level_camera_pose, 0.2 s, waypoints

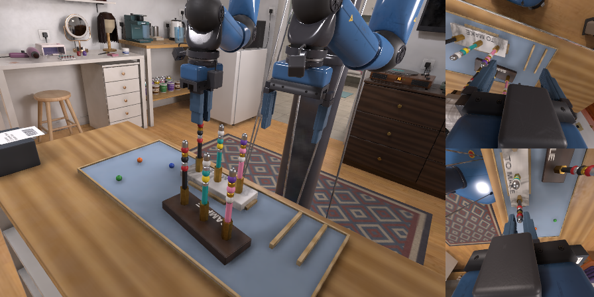R -36 225 609, 0 100 0, -57 0 -82, 18. L 148 194 494, 0 100 0, 83 0 -55, 94. Base. Camera 404, 3 45 89, 100 -7 0
R491556402500600500443500418018 L537548374500600500583500445094 B500500500

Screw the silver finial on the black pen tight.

R491556402500600500487500401018 L537548374500600500584500445094 B501500500
